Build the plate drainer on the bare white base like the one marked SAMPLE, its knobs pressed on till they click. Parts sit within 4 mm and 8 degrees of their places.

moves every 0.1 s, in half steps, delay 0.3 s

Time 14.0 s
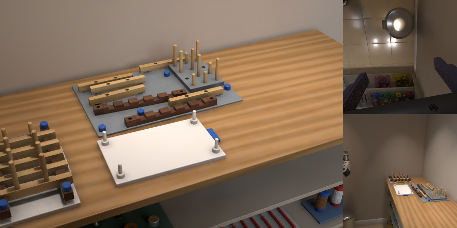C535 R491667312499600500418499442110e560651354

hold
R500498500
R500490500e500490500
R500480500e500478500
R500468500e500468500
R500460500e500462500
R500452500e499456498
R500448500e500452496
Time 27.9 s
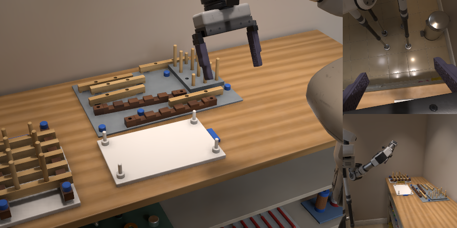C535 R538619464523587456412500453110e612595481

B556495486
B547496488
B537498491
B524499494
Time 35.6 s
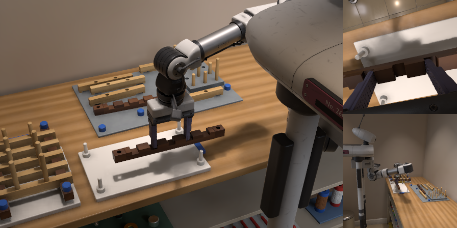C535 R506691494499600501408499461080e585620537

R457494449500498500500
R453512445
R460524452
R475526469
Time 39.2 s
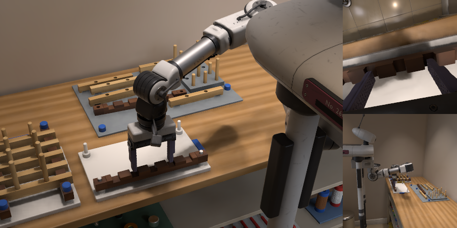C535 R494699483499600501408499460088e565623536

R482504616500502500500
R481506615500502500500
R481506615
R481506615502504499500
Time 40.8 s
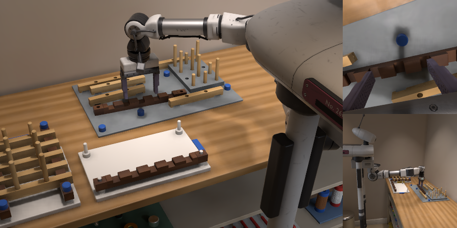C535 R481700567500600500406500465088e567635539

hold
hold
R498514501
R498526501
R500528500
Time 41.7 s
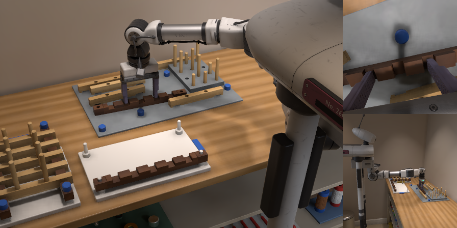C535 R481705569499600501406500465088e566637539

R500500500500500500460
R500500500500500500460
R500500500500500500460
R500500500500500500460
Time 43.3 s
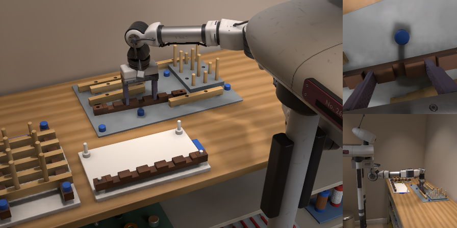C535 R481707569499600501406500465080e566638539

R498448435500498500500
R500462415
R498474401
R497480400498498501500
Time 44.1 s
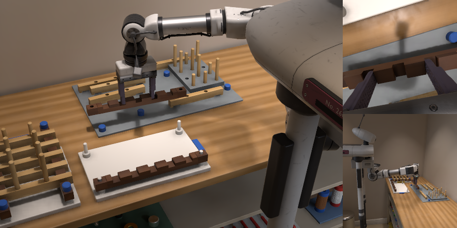C535 R480692546499600502407500464080e570628538

R499498417
R498508435499498498500
R498516461
R499518479
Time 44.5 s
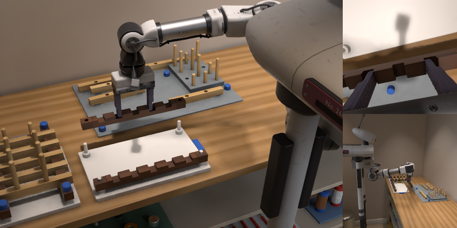C535 R480689525499600502408500462080e569624537

R501512494
hold
hold
hold
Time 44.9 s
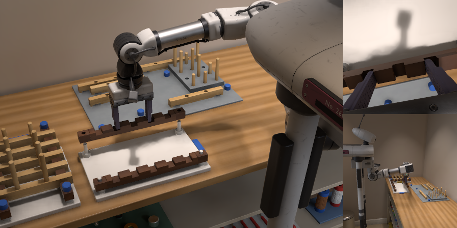C535 R479692516500600501408500461080e567624537

R500504500501500502500
R500508500
R500514500
R500518500
R500514500
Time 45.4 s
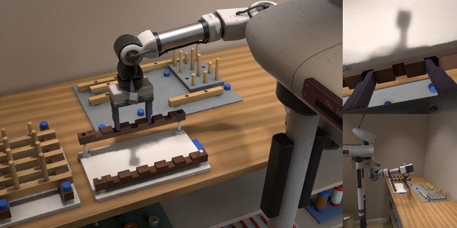C535 R479693515499600501408500461080e567625537

hold
hold
hold
R500510500
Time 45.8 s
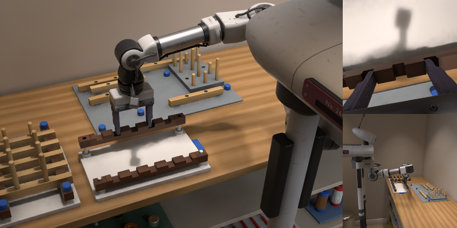C535 R479696515499600501408500461080e567626537

R500520500
R500526500
R500524500
R500518500
R500512500501500502510
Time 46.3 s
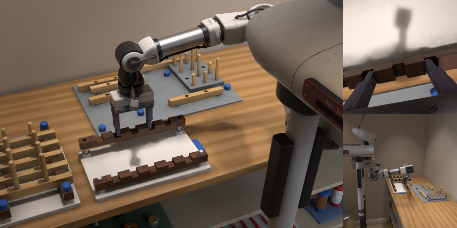C535 R479698515499600501408500461080e566627537

R500506500501500502508
R500502500500500500500
hold
hold
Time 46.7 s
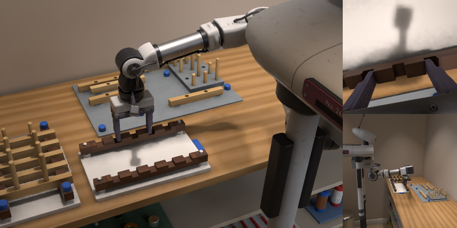C535 R479702516499600502408499461080e566629538

hold
hold
hold
R500490500
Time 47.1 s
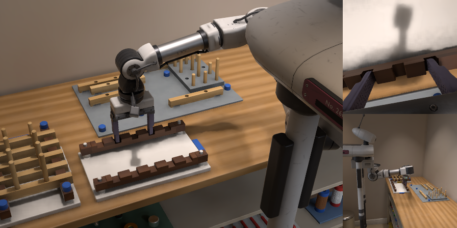C535 R479702516499600502408500461088e566629538

R498478501
R487464509
R471462521500500500460
R447478536500500500460
R429500548499500498460
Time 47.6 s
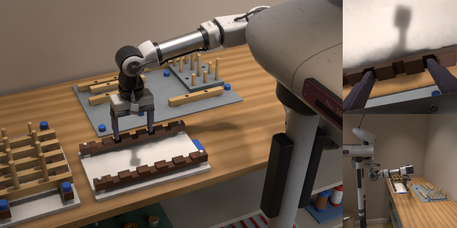C535 R479700516499600502408499461088e566628538

R420516557499500498460
R422524555500500500471
R432528546
R447530536
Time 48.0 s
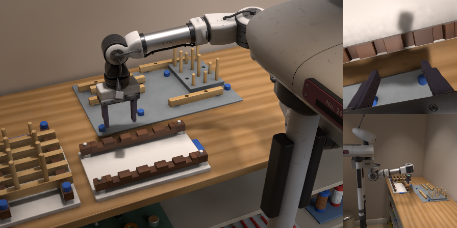C535 R467696524499600501408500461062e559628536

R467528523
R484522513
R495512503
hold
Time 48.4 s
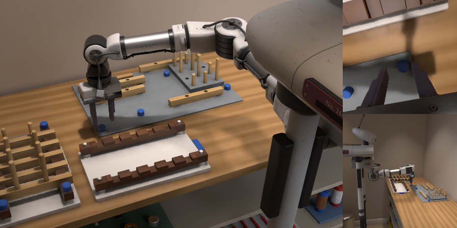C535 R455702533499600501408500461040e546634532

hold
hold
R501516502
R501530502
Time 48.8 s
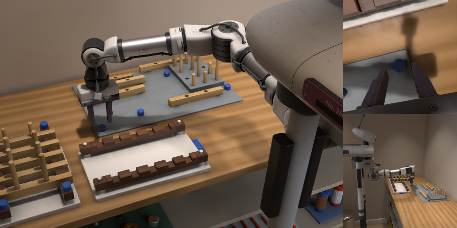C535 R454704534499600501408499461040e544636531

R501532502
R500522500
hold
R500504500
hold
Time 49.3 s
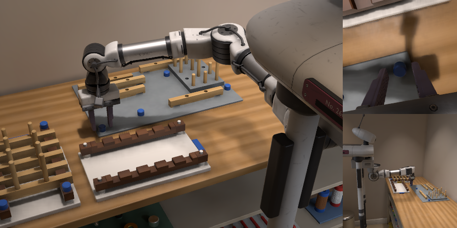C535 R454708534499600501408500461040e544638532

R500500500500500500460
hold
hold
hold
hold
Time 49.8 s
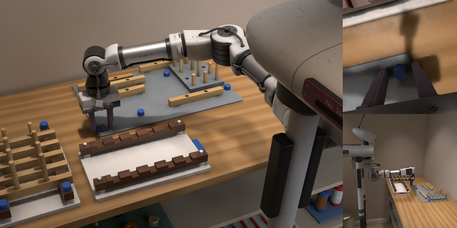C535 R454710534499600501408499461040e544639532

hold
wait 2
R500486500
R499468498
R500446486
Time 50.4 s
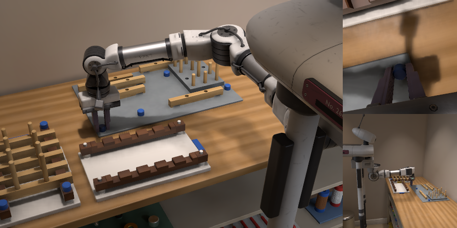C535 R454710534499600501408499461021e544639532

R504434466
R509438440
R511454414
R513474401
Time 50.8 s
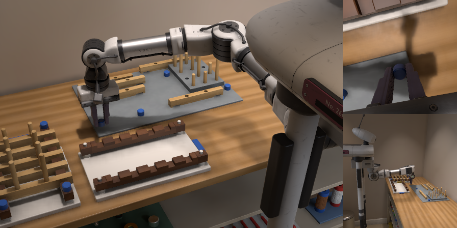C535 R454702532499600501408499461021e544636532

R514484396
R514492393
R513496391e481480486
R513498391
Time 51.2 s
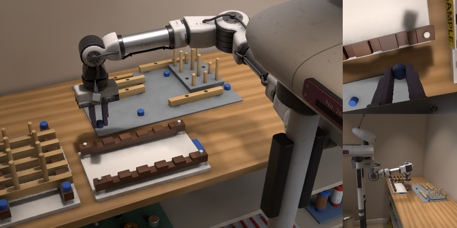C535 R456694514499600502408499461021e545629531

R514498393
R513498394
R512500397
R512504409
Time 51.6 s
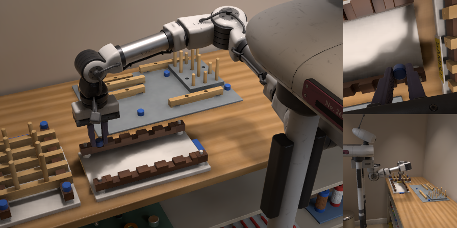C535 R459693492499600501408500461021e542625528

R510510427
R506514453
R503516475
R502512492
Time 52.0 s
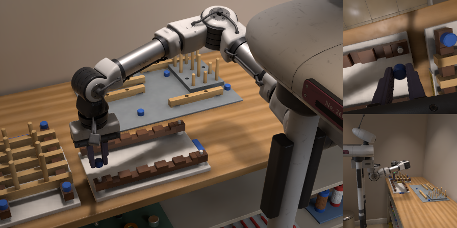C535 R461693472499600501408500461021e535623524

hold
hold
hold
R498506501
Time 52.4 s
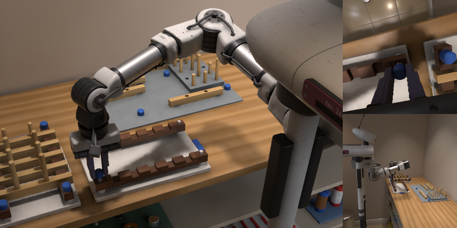C535 R462696467499600501408499461021e532624522

R498510501
R499514498
R499514498
R500512500
R500512500
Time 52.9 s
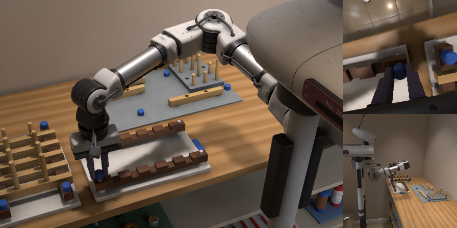C535 R462697467499600501408500461021e532625522

hold
hold
hold
R500504500500500500510
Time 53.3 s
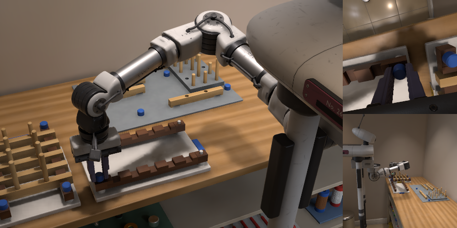C535 R462699467499600501408500461021e532626522

R500504500500500500509
hold
hold
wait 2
R500492500
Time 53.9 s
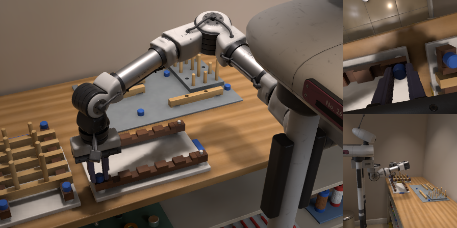C535 R462699467499600501408499461027e532626522

R498478501
R498472501
R500478500
R502488499
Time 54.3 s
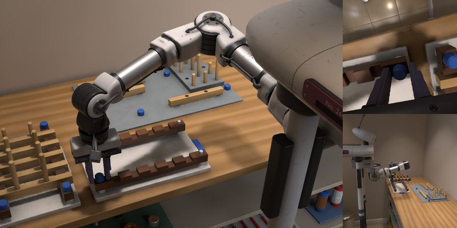C535 R462699467499600501408500461030e532626522

hold
hold
R500500500499500498470
hold
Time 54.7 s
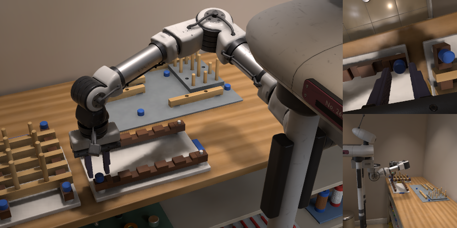C535 R462695467499600501408499461030e532624522

hold
hold
hold
hold
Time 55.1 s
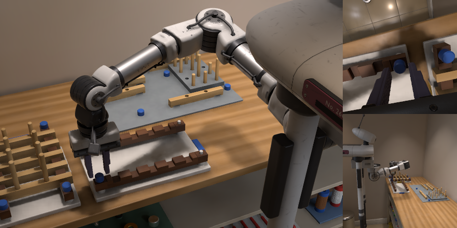C535 R462695467500600501408500461026e532624522

R500502500
R500508500
R500514500
R500518500
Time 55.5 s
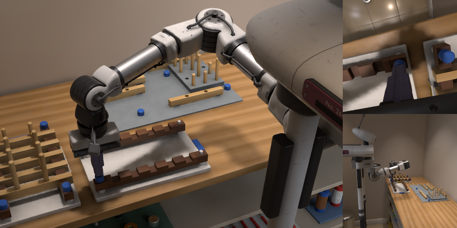C535 R462695467500600501408500461000e532624522

R500524500
R500534500
R501542502
R501544502
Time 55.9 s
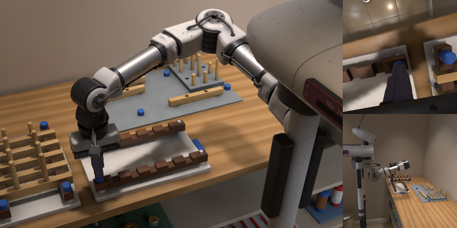C535 R462696467499600501408499461000e532625522

hold
hold
R501524502
R501508502
R500502500
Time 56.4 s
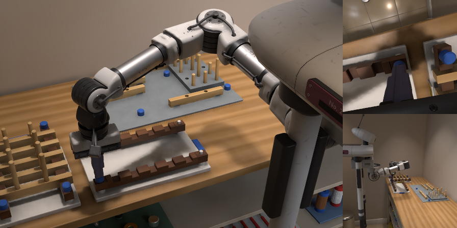C535 R462696467498600501408499461000e532625522

R500500500500500500529
hold
hold
hold
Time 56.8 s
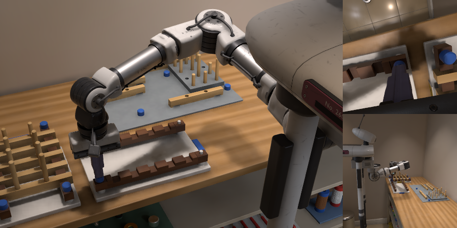C535 R462696467500600500408500461000e532625522

hold
hold
R500502500
R500512500
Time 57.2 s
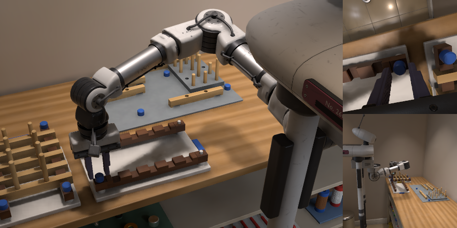C535 R462696467500600501408500461029e532625522

R500522500
R500522500
R500512500
hold
R500502500
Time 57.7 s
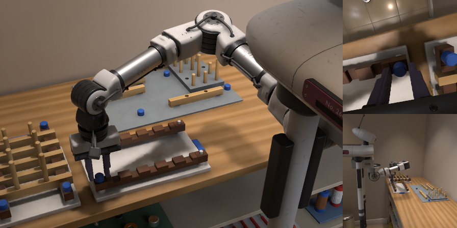C535 R462698467500600501408500461029e532626522

R500502500500500500497
R500502500500500500496
R500500500
hold
hold
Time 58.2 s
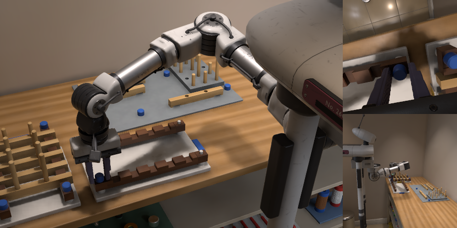C535 R462700467500600501408500461029e532627523

R500500500500500500497
hold
R500500500500500500497
hold
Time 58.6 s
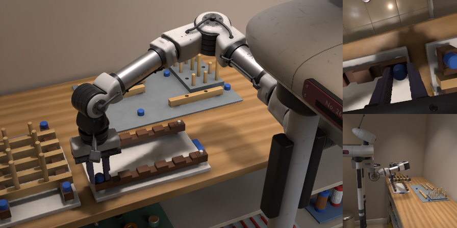C535 R462700467500600501408500461022e532627523

hold
R500498500500500500496
R500494500500500500509
R500490500
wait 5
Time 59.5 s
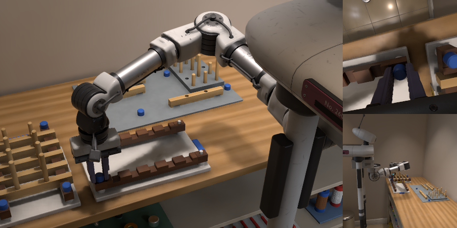C535 R462699467499600500408500461022e532626523

hold
R500498500500500500511
hold
hold
R500498500
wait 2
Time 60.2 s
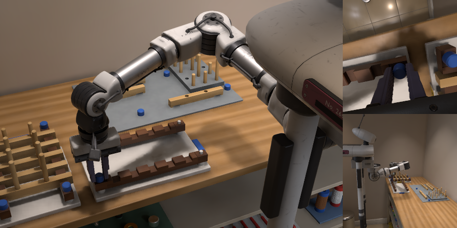C535 R462699467500600500408500461025e532626523

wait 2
R500490500
R500480504
R504468521
R509466544500500500507
R516476573
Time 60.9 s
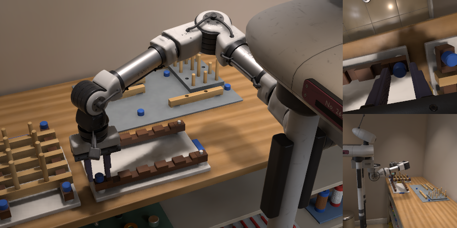C535 R462697467499600500408500461032e532626522

R521494591
R524506604
R522510605
R522510605
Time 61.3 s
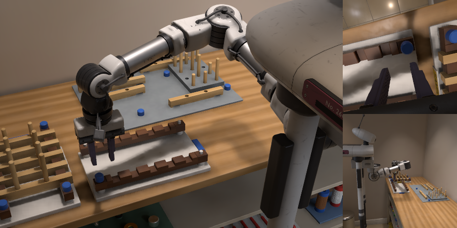C535 R464692478499600500408500461040e538623526

R522510605
R523510606
R523510606
R522510605
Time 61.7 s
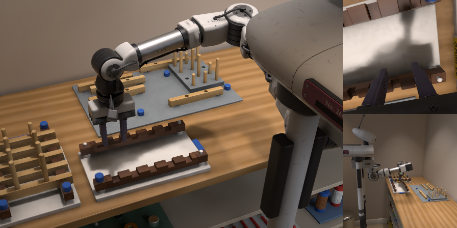C535 R469693500499600500408500461039e551625532

R522510605
R522510605
R522510605
R521512603
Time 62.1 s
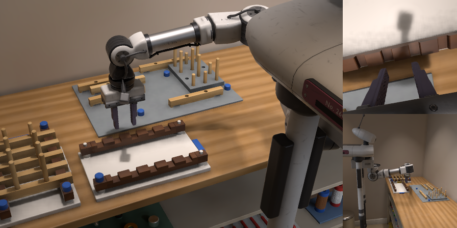C535 R474695521499600500408500461039e562627536

R522514600
R519522585
R515526567
R507528541
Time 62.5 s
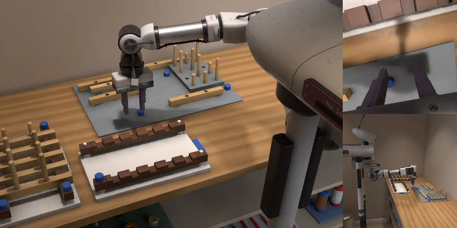C535 R479698543500600500408500461039e568630538

R503524519
hold
R501504502
hold
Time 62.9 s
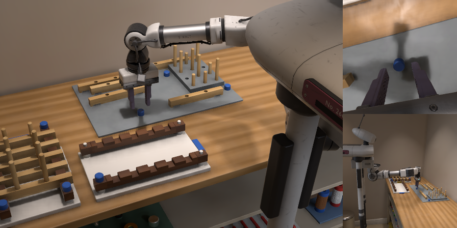C535 R481703555500600500408500461039e570634539

hold
R500516500
R500530500
R500532500
R500522500
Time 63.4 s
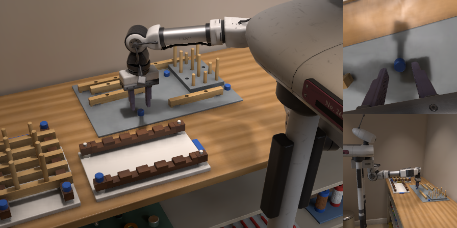C535 R481704555500600501408500461039e570635539

hold
hold
hold
R500500500500500500460
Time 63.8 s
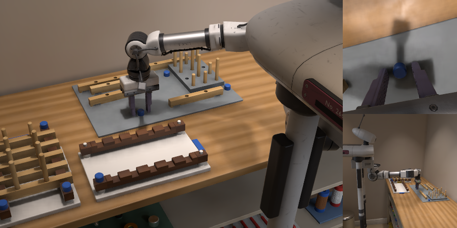C535 R481709556500600501408500461039e570638539

hold
hold
hold
hold
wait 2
